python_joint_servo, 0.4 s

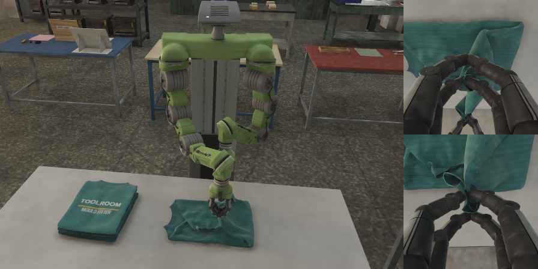R joints -25 16 30 68 117 151 59, 525 3 173, 0 0 -100, 12 99 0, 0, tips 18 -10 147, 18 5 147, -18 4 146, -18 -4 147. L joints -43 -30 31 124 110 148 62, 309 33 174, 25 -3 -97, 12 99 0, 0, tips 18 1 146, 18 -8 148, -18 -11 146, -18 0 144. Torso joints 799. Base. Camera 1554 -98 1160, -86 2 -51, 1 100 1
right.servo_j([-0.428, 0.282, 0.529, 1.181, 2.047, 2.635, 1.023])
right.gripper.move(0.000)
right.move_thumb(0.018, -0.010, 0.147)
right.move_index(0.018, 0.005, 0.147)
right.move_middle(-0.018, 0.004, 0.146)
right.move_ring(-0.018, -0.004, 0.147)
left.servo_j([-0.758, -0.521, 0.536, 2.170, 1.923, 2.586, 1.078])
left.gripper.move(0.000)
left.move_thumb(0.018, 0.001, 0.146)
left.move_index(0.018, -0.008, 0.148)
left.move_middle(-0.018, -0.011, 0.146)
left.move_ring(-0.018, 0.000, 0.144)
torso.move(0.799)
base.move(0.000, 0.000, 0.000)

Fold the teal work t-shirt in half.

right.servo_j([-0.432, 0.288, 0.525, 1.177, 2.048, 2.633, 1.028])
right.move_thumb(0.018, 0.026, 0.122)
right.move_index(0.018, -0.042, 0.106)
right.move_middle(-0.018, -0.041, 0.107)
right.move_ring(-0.018, 0.042, 0.105)
left.servo_j([-0.749, -0.523, 0.532, 2.176, 1.932, 2.580, 1.077])
left.move_thumb(0.019, -0.033, 0.120)
left.move_index(0.018, 0.041, 0.106)
left.move_middle(-0.018, 0.035, 0.110)
left.move_ring(-0.018, -0.041, 0.108)
base.move(-0.007, -0.071, 0.001)
